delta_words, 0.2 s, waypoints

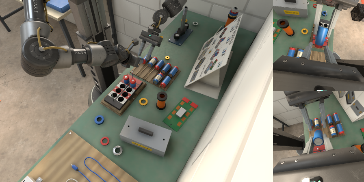R -24 716 700, 41 72 56, 81 0 -59, 31. L 9 727 743, -42 71 -57, -81 0 59, 41. Base. Camera 1708, -3 82 57, 100 4 0

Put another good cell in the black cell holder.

R left 16 up 4 near 9 tipnear 5 tipleft 4 close 31 L right 30 down 7 away 17 tipaway 6 tipright 4 B500500500
